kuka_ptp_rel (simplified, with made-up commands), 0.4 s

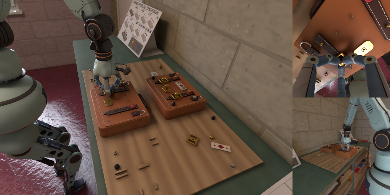R joints 50 23 117 10 36 124, 261 -331 77, 0 0 -100, -100 3 0, 9, tips 0 -12 132, 11 6 132, -11 6 132. Torso joints 279. Base. Camera 2 -853 503, 52 58 -63, 76 -65 3

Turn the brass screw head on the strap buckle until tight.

PTP_REL {A1 0.06, A2 0.01, A3 0.00, A4 0.05, A5 0.01, A6 25.40}
GRIP(0.0)
